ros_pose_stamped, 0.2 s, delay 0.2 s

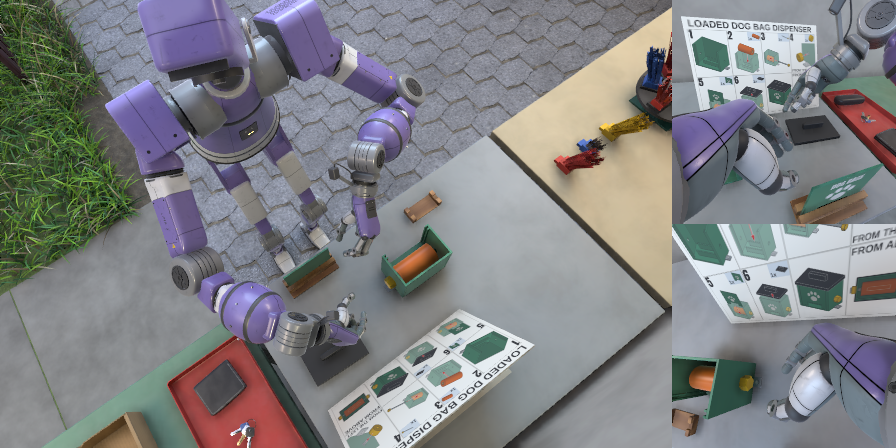R 571 -44 978, -43 71 -56, 78 -2 -63, 25, tips 15 19 124, 15 75 125, 6 44 74, -10 40 66. L 435 22 1003, -7 -61 -79, -100 6 3, 26, tips 15 -26 124, 24 -67 125, 6 -67 125, -10 -40 66. Base. Camera 759 -144 2037, -34 16 -93, 58 81 -7
right_pose: {position: {x: 0.5706, y: -0.0441, z: 0.9782}, orientation: {x: -0.712, y: -0.521, z: -0.041, w: 0.470}}
right_gripper: {position: 0.0251}
right_thumb: {thumb_x: 0.0151, thumb_y: 0.0190, thumb_z: 0.1244}
right_index: {index_x: 0.0152, index_y: 0.0747, index_z: 0.1254}
right_middle: {middle_x: 0.0064, middle_y: 0.0435, middle_z: 0.0745}
right_ring: {ring_x: -0.0102, ring_y: 0.0403, ring_z: 0.0655}
left_pose: {position: {x: 0.4353, y: 0.0217, z: 1.0033}, orientation: {x: 0.651, y: -0.687, z: 0.209, w: 0.245}}
left_gripper: {position: 0.0260}
left_thumb: {thumb_x: 0.0153, thumb_y: -0.0262, thumb_z: 0.1240}
left_index: {index_x: 0.0237, index_y: -0.0672, index_z: 0.1253}
left_middle: {middle_x: 0.0064, middle_y: -0.0672, middle_z: 0.1252}
left_ring: {ring_x: -0.0101, ring_y: -0.0403, ring_z: 0.0665}
base: {forward: 0.0000, left: 0.0000, turn_left: 0.000}

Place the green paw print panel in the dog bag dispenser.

right_pose: {position: {x: 0.5707, y: -0.0440, z: 0.9781}, orientation: {x: -0.712, y: -0.521, z: -0.041, w: 0.470}}
right_thumb: {thumb_x: 0.0152, thumb_y: 0.0191, thumb_z: 0.1244}
right_index: {index_x: 0.0147, index_y: 0.0749, index_z: 0.1254}
right_middle: {middle_x: 0.0064, middle_y: 0.0436, middle_z: 0.0738}
right_ring: {ring_x: -0.0102, ring_y: 0.0406, ring_z: 0.0651}
left_pose: {position: {x: 0.4114, y: -0.0417, z: 0.9982}, orientation: {x: 0.678, y: -0.695, z: 0.149, w: 0.187}}
left_gripper: {position: 0.0258}
left_thumb: {thumb_x: 0.0155, thumb_y: -0.0261, thumb_z: 0.1240}
left_index: {index_x: 0.0236, index_y: -0.0664, index_z: 0.1255}
left_middle: {middle_x: 0.0064, middle_y: -0.0669, middle_z: 0.1254}
left_ring: {ring_x: -0.0101, ring_y: -0.0396, ring_z: 0.0659}
base: {forward: -0.0001, left: 0.0000, turn_left: 0.000}
